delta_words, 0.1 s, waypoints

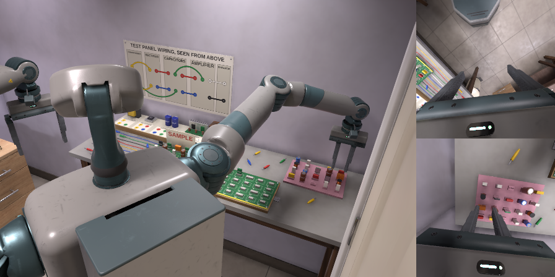R 548 755 1058, -1 100 -1, -90 0 44, 38. L -546 583 920, 0 100 0, -80 0 -61, 128. Base. Camera 837, 1 51 86, 100 -2 0

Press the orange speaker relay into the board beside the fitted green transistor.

R right 14 down 5 tipright 1 L left 1 down 1 tipaway 0 B500500500
